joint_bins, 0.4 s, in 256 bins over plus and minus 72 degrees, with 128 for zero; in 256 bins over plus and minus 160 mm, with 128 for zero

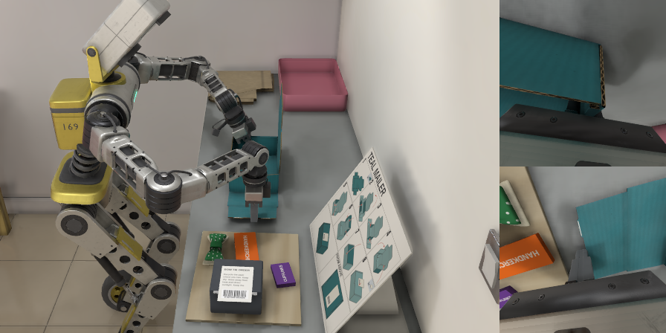R joints 76 55 -81 98 -98 90 -133, 459 -279 28, 0 -1 -100, 9 100 -1, 0. L joints 72 38 -84 112 49 -81 71, 484 111 22, 47 -3 -88, 8 100 1, 9. Torso joints 331. Base. Camera 381 -1558 1001, 4 85 -53, 100 -5 0

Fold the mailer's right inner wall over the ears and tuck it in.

132 125 130 129 131 134 131 0 128 128 128 128 128 128 128 0 128 128 128 128
